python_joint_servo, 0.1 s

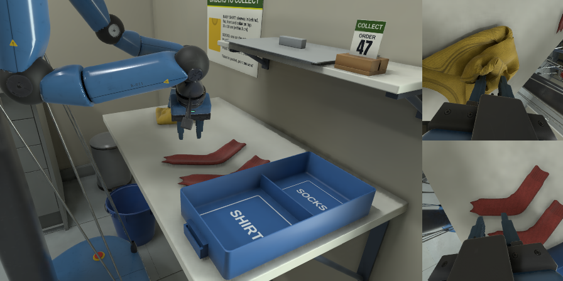R joints 17 -15 115 25 -98 -84, 362 -200 929, 14 40 -90, 95 -32 0, 37. L joints 7 25 52 19 -106 -56, 466 190 864, -44 -36 -82, -63 -53 57, 29. Torso joints 806. Base. Camera 73 -860 1257, 43 79 -44, 88 -47 1
right.servo_j([0.289, -0.262, 2.014, 0.444, -1.714, -1.459])
right.gripper.move(0.037)
left.servo_j([0.114, 0.436, 0.900, 0.330, -1.849, -0.980])
left.gripper.move(0.029)
torso.move(0.806)
base.move(0.000, 0.000, 0.000)

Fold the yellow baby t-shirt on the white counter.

left.servo_j([0.108, 0.423, 0.921, 0.334, -1.854, -0.972])
